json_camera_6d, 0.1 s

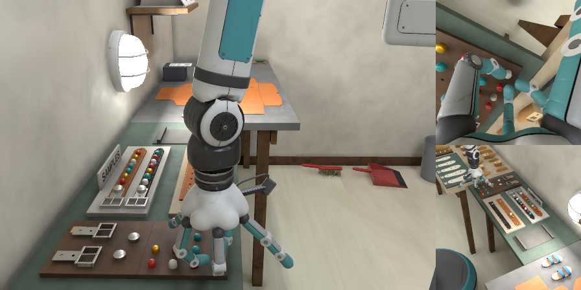R -4 193 614, 1 92 40, -49 35 -80, 22, tips 0 -19 132, 113 -37 129, 11 16 132, -11 15 132, -112 -36 130. Base. Camera 437, -1 -92 -40
{"arm": {"position": [-0.004, 0.193, 0.614], "rotation": [0.873, 0.186, -0.451, -0.488, 0.349, -0.800], "gripper": 0.022, "thumb": [0.000, -0.019, 0.132], "index": [0.113, -0.037, 0.129], "middle": [0.011, 0.016, 0.132], "ring": [-0.011, 0.015, 0.132], "little": [-0.112, -0.036, 0.130]}, "base": [0.000, 0.000, 0.000]}

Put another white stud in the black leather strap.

{"arm": {"position": [-0.004, 0.205, 0.618], "rotation": [0.873, 0.188, -0.450, -0.488, 0.347, -0.801], "gripper": 0.022, "thumb": [0.000, -0.018, 0.132], "index": [0.113, -0.037, 0.129], "middle": [0.011, 0.016, 0.132], "ring": [-0.011, 0.016, 0.132], "little": [-0.112, -0.037, 0.129]}, "base": [0.000, 0.000, 0.000]}
